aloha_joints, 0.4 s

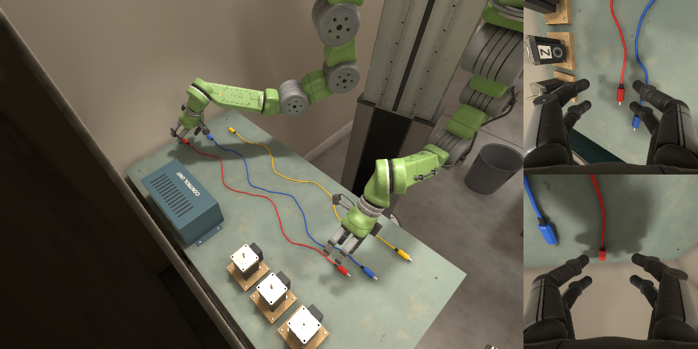R joints 50 -13 62 58 138 94 105, 383 -643 77, 13 -51 -85, 99 -2 16, 60, tips 18 -38 146, 18 38 147, -18 38 147, -18 -38 147. L joints -16 -32 54 94 146 106 154, 482 83 78, 46 -13 -88, -87 12 -48, 61, tips 18 39 147, 18 -38 147, -18 -38 147, -18 38 147. Torso joints 745. Base. Camera 844 163 814, -48 -44 -76, -60 79 -8
[-0.281, -0.564, 0.947, 1.646, 2.550, 1.850, 2.682, 0.48, 0.018, 0.039, 0.147, 0.018, -0.038, 0.147, -0.018, -0.038, 0.147, -0.018, 0.038, 0.147, 0.869, -0.225, 1.090, 1.009, 2.415, 1.641, 1.835, 0.48, 0.018, -0.038, 0.146, 0.018, 0.038, 0.147, -0.018, 0.038, 0.147, -0.018, -0.038, 0.147, 0.745, 0.000, 0.000, 0.000]

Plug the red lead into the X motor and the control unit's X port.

[-0.274, -0.469, 1.000, 1.479, 2.465, 2.026, 2.587, 0.39, 0.018, 0.032, 0.147, 0.018, -0.032, 0.147, -0.018, -0.032, 0.147, -0.018, 0.032, 0.147, 0.907, -0.078, 1.065, 0.852, 2.429, 1.775, 1.765, 0.38, 0.018, -0.031, 0.147, 0.018, 0.031, 0.147, -0.018, 0.031, 0.147, -0.018, -0.032, 0.147, 0.745, 0.000, 0.000, 0.000]
